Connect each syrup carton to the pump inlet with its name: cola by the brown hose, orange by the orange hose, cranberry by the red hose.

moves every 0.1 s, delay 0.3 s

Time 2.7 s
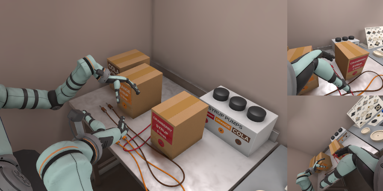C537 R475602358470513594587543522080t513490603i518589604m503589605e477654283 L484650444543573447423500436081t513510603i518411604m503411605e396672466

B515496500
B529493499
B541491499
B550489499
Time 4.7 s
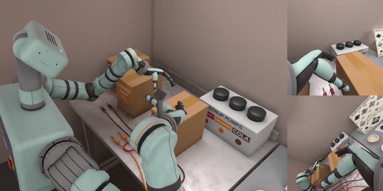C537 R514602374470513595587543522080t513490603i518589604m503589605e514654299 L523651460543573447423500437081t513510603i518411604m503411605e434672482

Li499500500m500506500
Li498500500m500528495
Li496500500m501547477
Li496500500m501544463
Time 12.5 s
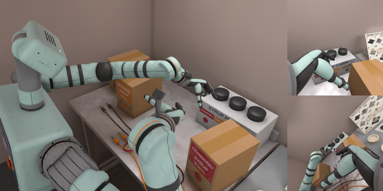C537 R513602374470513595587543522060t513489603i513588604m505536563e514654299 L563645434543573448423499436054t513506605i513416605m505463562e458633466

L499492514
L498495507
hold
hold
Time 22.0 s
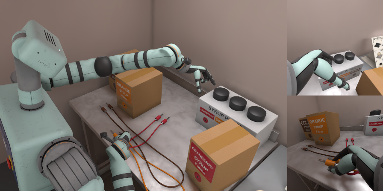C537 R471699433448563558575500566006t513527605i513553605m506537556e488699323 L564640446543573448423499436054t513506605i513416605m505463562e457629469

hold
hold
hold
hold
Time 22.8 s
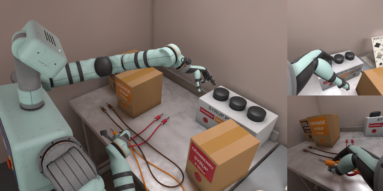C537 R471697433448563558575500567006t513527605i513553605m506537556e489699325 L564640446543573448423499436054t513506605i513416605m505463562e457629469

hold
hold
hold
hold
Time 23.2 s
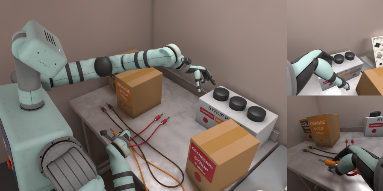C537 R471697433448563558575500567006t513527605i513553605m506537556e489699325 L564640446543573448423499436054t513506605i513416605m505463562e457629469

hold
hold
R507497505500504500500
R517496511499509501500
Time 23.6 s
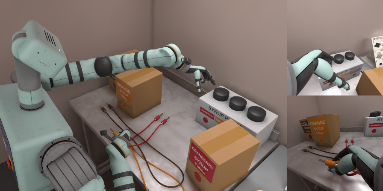C537 R471697433448563558575500567006t513527605i513553605m506537556e489699325 L564640446543573448423499436054t513506605i513416605m505463562e457629469

R530498516499514501500
R539500520499517500500t501506498
R543501521499518500500e499504525
R545501519499519500500t501507498i501494498m500500499e500502525
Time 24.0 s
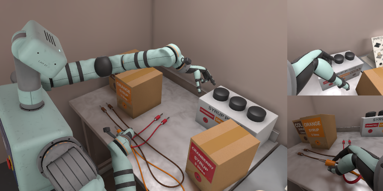C537 R476696436453562562580502560006t513527605i513553605m506537556e489700327 L564640446543573448423499436054t513506605i513416605m505463562e457629469

R545499516499520500500i501492498m500501498e499502525
R544497513499519499500t500508497i501491497
R544496510498519499500t501510497i502490497m500501498
R544495507499519499500t501511497i502489497
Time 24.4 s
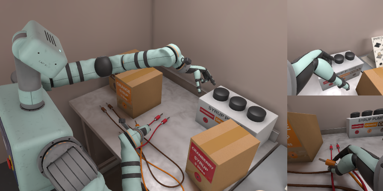C537 R497697445470563572593503536005t513527604i513553605m506537555e488702337 L564640446543573448423499436054t513506605i513416605m505463562e457629469

R543494503499519499500e502496521
R543492499499520499500t500511497e504495521
R544491495499520499500e504495519
R543490491498519498500e505494518
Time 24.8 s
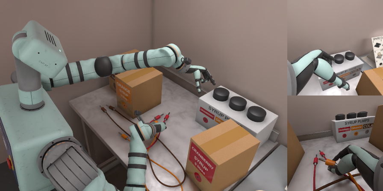C537 R517696449491565576600503509005t514527604i513552605m506538553e487702347 L564640446543573448423499436054t513506605i513416605m505463562e457629469

R543489486498519498500e507493515
R542491482498519499500e509493511
R541493479498519499500e512491507
R539494477498519498500e512491506
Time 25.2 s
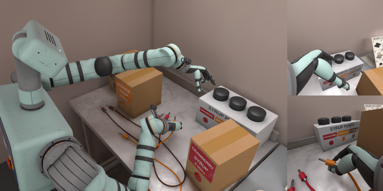C537 R538693446513566574598502480005t513527604i513552605m506538553e489700355 L564640446543573448423499436054t513506605i513416605m505463562e456629469

R537499478498519498500e509493507
R535503481498519499500e508492510
R532507486497519499500e510489511
R529509490497519498500e510488514
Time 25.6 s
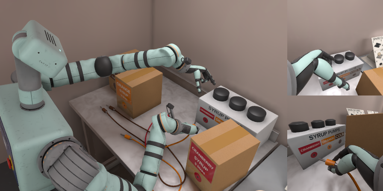C537 R556691437534568565589500454005t513527604i513552605m506538553e493696358 L564640446543573448423499436054t513506605i513416605m505463562e456629469

R523509495498516498500
R516507500498512499500
R511504502498509500500
R507501502499506500500
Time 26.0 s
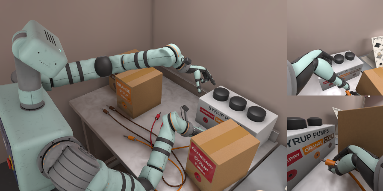C537 R571695431551569551573497431005t513527604i513552605m506538553e497693363 L564640446543573448423499436054t513506605i513416605m505463562e456629469

R503499502500503499500t501509497i501491497
R501499501500502499500t500505498i500495498
R500498500500501500500t500504499i500496499m500499501
hold
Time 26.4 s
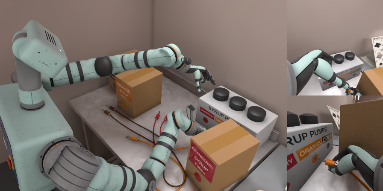C537 R576698431557570543564496423005t513527604i513552605m506538553e498689369 L564640446543573448423499436054t513506605i513416605m505463562e456629469

Rm500499502
R498498500
hold
R499498501499499501500
R500498503498498502500
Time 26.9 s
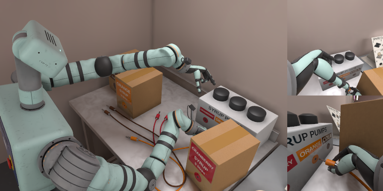C537 R576698432557570543563496422006t513527604i513553605m506537555e498688370 L564640446543573448423499436054t513506605i513416605m505463562e456629469

R501498504
R502498503499499501500
R502498503
R503498503500500500500
R503498503
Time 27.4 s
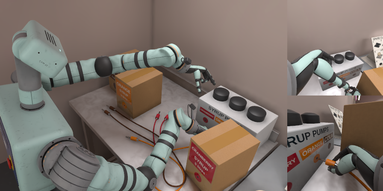C537 R577698433555572542564496424006t513527604i513553605m506537555e499687371 L564640446543573448423499436054t513506605i513416605m505463562e456629469

R503498503
R503498503
R502498503
R501498501
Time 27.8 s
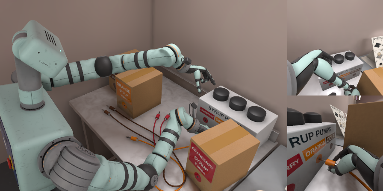C537 R579698434555572542565496424006t513527604i513553605m506537555e500686373 L564640446543573448423499436054t513506605i513416605m505463562e456629469

hold
hold
hold
R500498501t501508498i502491497
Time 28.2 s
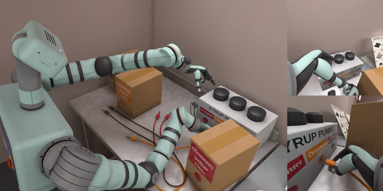C537 R580698435555572542565496424006t513527604i513553605m506537555e501684374 L564640446543573448423499436054t513506605i513416605m505463562e456629469

R501498502t501514496i502486495
R502498503t502517494i503483493m500501499
R504498504t503520492i504480492
R505498505t503523490i504478490m500501498
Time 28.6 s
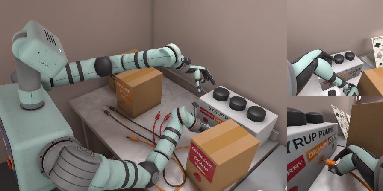C537 R580698436555572542565496424005t513527604i513552605m506537555e501684374 L564640446543573448423499436054t513506605i513416605m505463562e456629469

R505498506t504526488i503474487
R506498507t505529486i499472485
R507499508t508532483i503470482
R508499508t510532483i506470483
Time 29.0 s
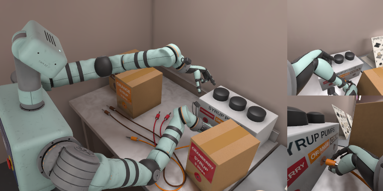C537 R582698437555573542564496424004t511528604i518551605m506538554e502682375 L564640446543573448423500436054t513506605i513416605m505463562e456629469

R508499508
R508499508i506470484
R507499507
R504496505
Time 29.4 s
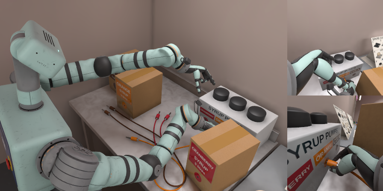C537 R585697439555573542564495424003t509529604i513551604m506538553e504679377 L563639445543573448423500436054t513506605i513416605m505463562e457629469

Rt507527486
R498492501
R495492498e502501496
R493492496
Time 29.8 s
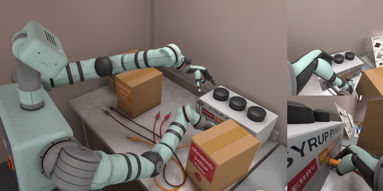C537 R587699440554573541564496424000t509532602i514548604m506538552e505677379 L564640446543573448423499436054t513506605i513416605m505463562e457629469

R491492495
R491492495
hold
hold
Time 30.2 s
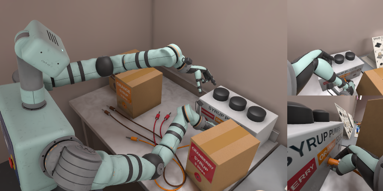C537 R586699440554573542565496424000t510532603i514548604m506538552e505678378 L565640446543573448423499436054t513506605i513416605m505463562e456629469

Rt505530483i506472483
hold
hold
Rt504526486i505476486
Rt502511495i502490495m500497504
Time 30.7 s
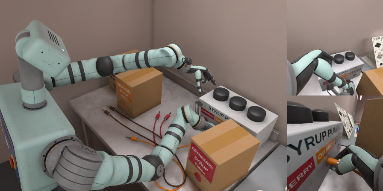C537 R585699439554573542565496424000t513532603i514547604m506539552e504679377 L565640446543573448423499436054t513506605i513416605m505463562e456629470

Rt500492501i499508501m499498508
Rt500485502i499514502m499499507
R495493497t500484501i499515501m499500506
Rt500488500i499511500m500500502
Rt500496500i500503500m500500502
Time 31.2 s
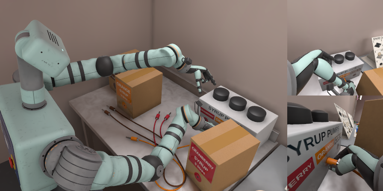C537 R585698439554573542565496424003t512528604i513552605m505536557e504679377 L564640446543573448423499436054t513506605i513416605m505463562e456629470

Ri500499500m500500502
R495494497t500502500
R487484491
R477478492500499501500t500501500
